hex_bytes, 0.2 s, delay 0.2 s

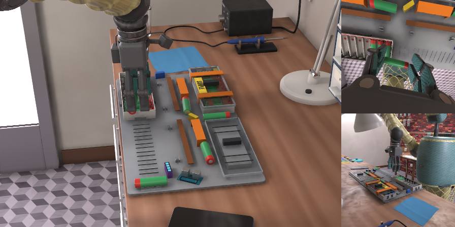R -85 632 1140, 4 100 0, -3 0 -100, 64. Camera 713, -1 51 86, 100 2 0

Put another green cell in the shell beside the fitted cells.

8357077FF7EC81A42B818
